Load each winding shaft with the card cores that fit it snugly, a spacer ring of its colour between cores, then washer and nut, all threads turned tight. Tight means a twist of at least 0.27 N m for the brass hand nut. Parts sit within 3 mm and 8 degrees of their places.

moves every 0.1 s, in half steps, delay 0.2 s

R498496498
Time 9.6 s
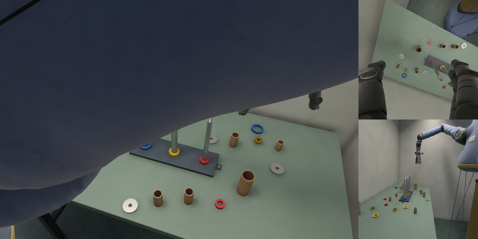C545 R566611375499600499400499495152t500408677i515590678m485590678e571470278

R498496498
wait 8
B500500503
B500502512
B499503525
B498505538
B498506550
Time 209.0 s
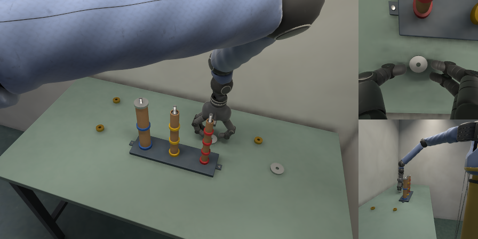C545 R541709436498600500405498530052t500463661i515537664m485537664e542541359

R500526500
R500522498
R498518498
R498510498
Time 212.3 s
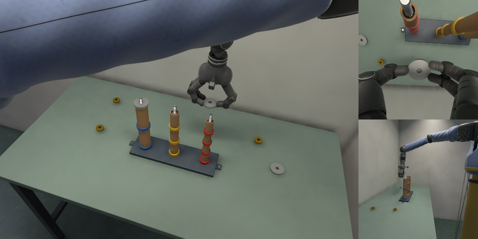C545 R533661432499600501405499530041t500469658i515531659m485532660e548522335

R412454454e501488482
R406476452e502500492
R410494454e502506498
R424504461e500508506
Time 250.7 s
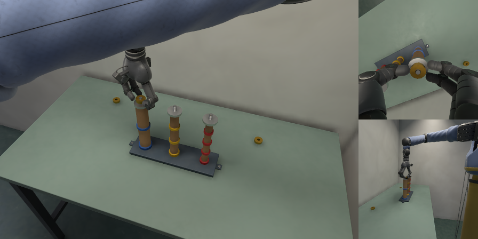C545 R472655425500600499426500567036t500470659i515528660m485528660e542526355

R498498498500398500500e498492504
R500496498500398500500
R498496498500398500500e498494504
R498496498500398500500
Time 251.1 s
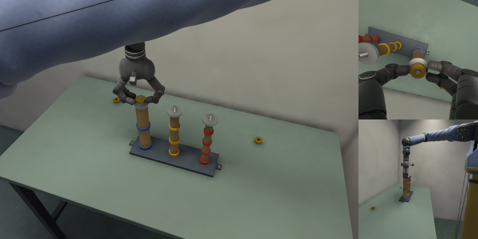C545 R472655425500600499400500500035t500470659i515528660m485528660e542523356

R498498498500398500500e496494506
R500498498500398500500
R498498498500398500500e498492504
R498496498500398500500
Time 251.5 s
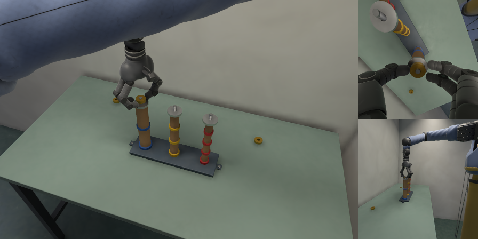C545 R472655425500600499426499433035t500470659i515528660m485528660e541521357

R498496498500398500500e496490504
R500498498500398500500
R500498498500398500500e498494502
R498496498500398500500
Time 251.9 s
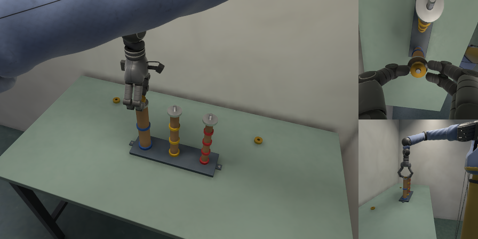C545 R472655425500600499490499401035t500470659i515528660m485528660e540519357

R498496498500396500500e498492504
R498498498500396500500
R498498498500398502500e496492504
R498498498500398500500
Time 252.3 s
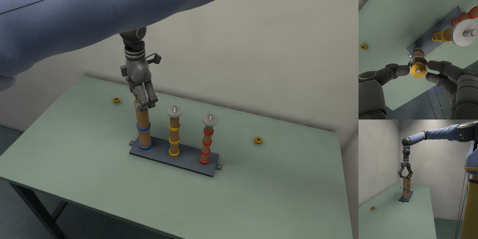C545 R472655425500600499559499420035t500470659i515528660m485528660e540517358

R500496498500398500500e498492502
R498496498500398500500
R500496498500398500500e496492504
R500498498500398500500
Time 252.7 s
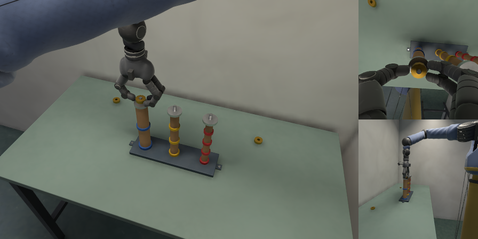C545 R472655425500600499598500481035t500470659i515528660m485528660e539514359

R498498498500410500500
R498498498500448500500e498498504
R498496498500482500500
hold
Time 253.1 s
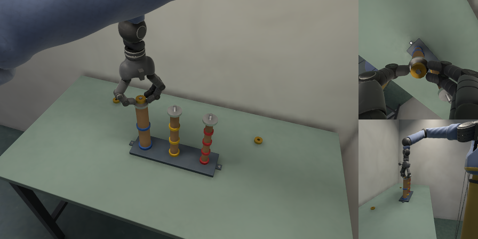C545 R472655425500600499587500549035t500470659i515528660m485528660e538511360

hold
R500498498500502502500t500505500i500495500m500495500
R500498498500504502500
R500498498500508500500i500495500m500495500
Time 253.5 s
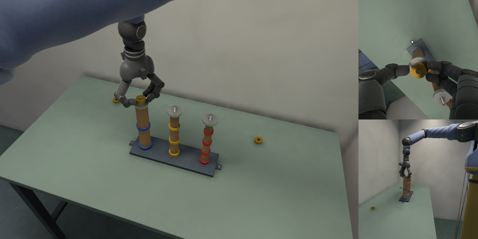C545 R472655425500600499583500556035t500470659i515528660m485528660e538512360

R500498498502510500500t500498500i500495500m500495500
R500498498502516500500i500495500m500495500
R500496498500526500500i500495500m500495500
R498498498500554500500t500501499i500499499m500499499e500512504
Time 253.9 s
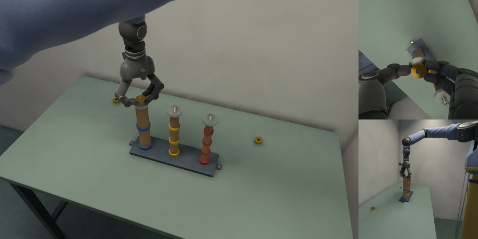C545 R472655425499600499585501552027t500474659i515523660m485523660e538512359

R498498498500580500500t500504498i500498498m500498498
R498498496500596500500t500507497i500496497m500496497e504516500
R498496496500598500500t500508497i500495497m500494497
R498496496500598500500i500495498e504516498
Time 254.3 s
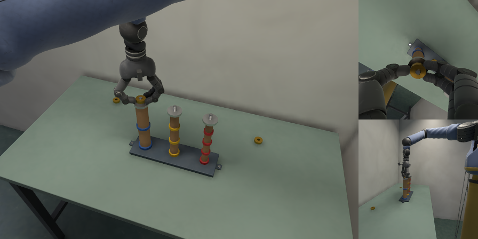C545 R472655425499600500598501518026t500472658i515521660m485521660e538513359

R498496496500598500500t500507498i500494498m500493498
R498496496500598500500i500493498e504514498
R498496496500598500500
R498496496500598500500t500507497e504518500
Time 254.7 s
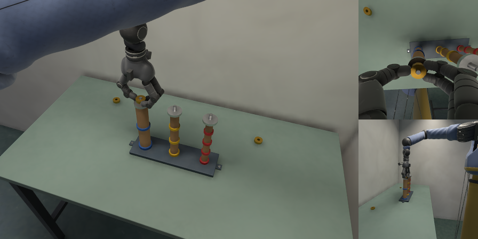C545 R472655425500600500587500450024t500474658i515520659m485520660e539515358

R498498498500598500500
R498498498500598500500
R498496498500598500500e502514500
R498498498500598500500
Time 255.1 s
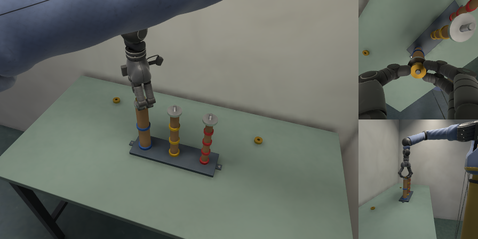C545 R472655425499600500534500406023t500474658i515520660m485520660e540518357

R498498498500598500500e504516498
R498498498500598500500
R498498498500598500500e502514500
R498498498500600500500
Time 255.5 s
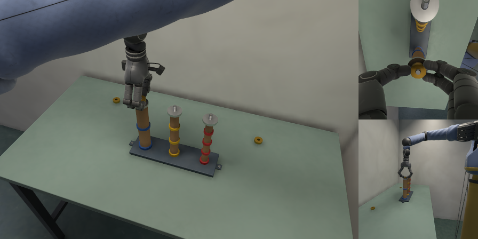C545 R472655425499600500465499406023t500474658i515520660m485520660e541520356

R498498498500600500500e502514500
R498498498500598500500
R498498498500598500500e502516500
R498498498500598500500
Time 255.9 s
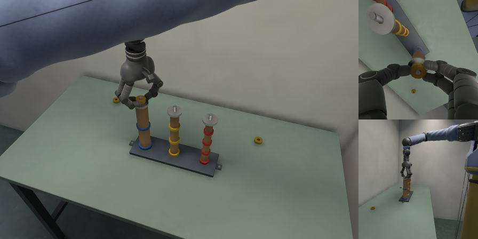C545 R472655425499600500412499452023t500474658i515520660m485520660e542522355

R498498498500598500500e502514500
R498498498498598500500
R498498498498598500500e504514500
R498498498500598500500
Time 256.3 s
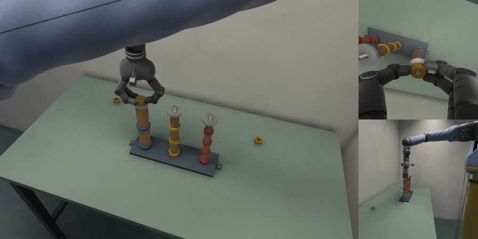C545 R472655425500600500402500520023t500474658i515520660m485520660e542524355

R500498498500598500500e504512496
R500498498500598500500
R500498498500598500500e502512498
R500498498500598500500
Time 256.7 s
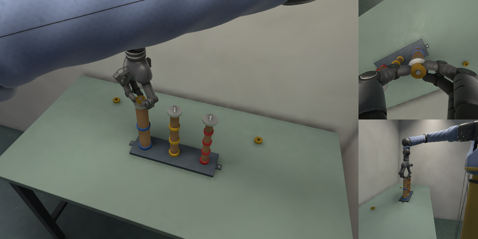C545 R472655425499600500438500579023t500474658i515520660m485520660e543526354

R498498496500600500500e500514502
R498498496500600500500
R500498496500596500500e504514496
R500498496500566500500
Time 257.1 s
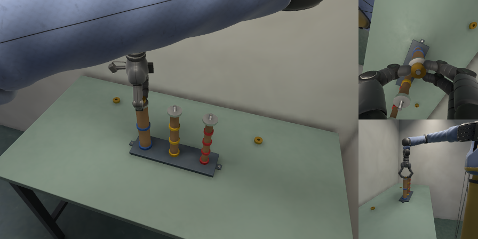C545 R472655425500600500505500600023t500474658i515520660m485520660e543528354

R500498496500528500500
hold
R498498496500500500500
hold
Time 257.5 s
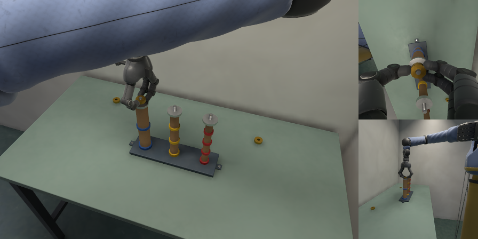C545 R472655425500600500550500587023t500474658i515520660m485520660e544530353

hold
R500496496500496500500t500506498i500495498
R498496496500494500500t500503499i500498499m500498499
R498496496500492500500t500499500i500501500m500501500
R498496496500490500500t500498500i500502500m500502500
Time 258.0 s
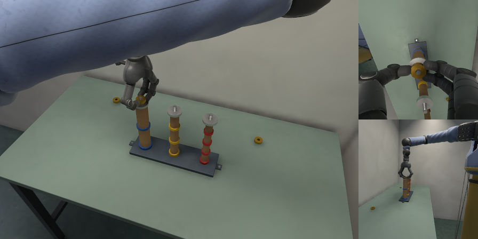C545 R472655425500600500550501587023t500474658i515520660m485520660e544530354

R500498498500482500500t500497500i500502500m500503500
R498498498500470500500t500496500i500503500m500504500
R498498498500444500500t500496500i500507500m500508500e500498502
R498496498500418500500t500499500m500506499
